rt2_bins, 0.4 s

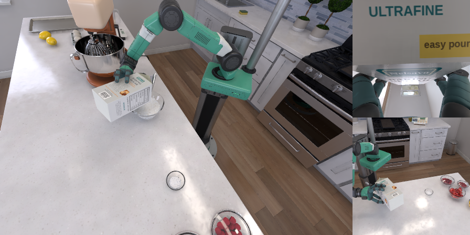R 527 -385 197, 91 41 7, -10 5 99, 90, tips 19 -55 146, 18 51 147, -18 51 147, -18 -55 146. Camera 942 -56 652, -62 -14 -77, -32 94 9

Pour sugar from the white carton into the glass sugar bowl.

0 118 132 137 112 92 129 103 128 128 128 128 128 128 128 128 128 128 128 128
